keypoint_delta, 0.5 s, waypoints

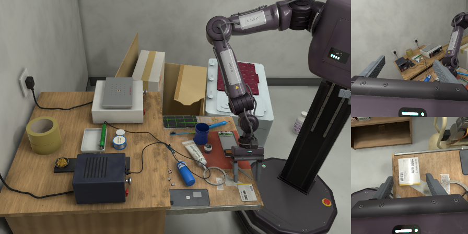R 322 899 731, 5 82 -57, -100 0 -9, 74. L 459 429 618, -94 7 33, 33 42 84, 110. Camera 1624, 4 64 76, 100 -6 0

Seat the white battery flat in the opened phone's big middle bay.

R503525486494500499503499501 L500500500
